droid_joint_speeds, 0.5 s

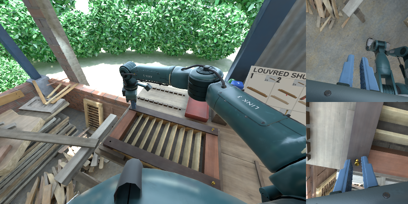R joints 86 -2 -98 50 -88 80 -32, 561 25 61, 2 1 -100, -100 10 -2, 18. L joints 134 101 -112 134 -79 111 -143, 259 385 205, 0 -1 -100, 0 -100 1, 13. Torso joints 411. Base. Head -9 43. Camera 111 -12 494, 72 -11 -68, -15 -99 0

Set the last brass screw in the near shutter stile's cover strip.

[0.15, 0.45, 0.03, 0.71, 0.02, 0.07, 0.25, 0.84, 0.00, 0.00, 0.00, 0.00, 0.00, 0.00, 0.00, 0.88, 0.000, 0.000, 0.000, 0.000, 0.00, 0.00]
